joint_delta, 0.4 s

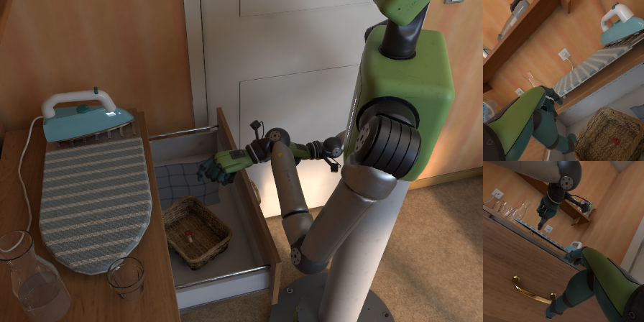R joints -35 29 -23 111 24 22 -10, 327 -122 163, 69 38 -62, 58 22 78, 96, tips 15 -12 123, 21 106 124, 4 106 125, -13 107 122, -28 104 102. L joints 16 11 -58 114 -49 -104 72, 466 84 272, 43 26 -87, -73 -46 -50, 44, tips 15 -7 120, 15 -88 122, 6 -44 74, -10 -40 66, -21 -39 60. Camera 171 916 1175, 18 -71 -68, -97 -25 0

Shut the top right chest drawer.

R561467457384463553489500 L501500489517476487488505t499504504i500497503m500500499r500500500l500500499
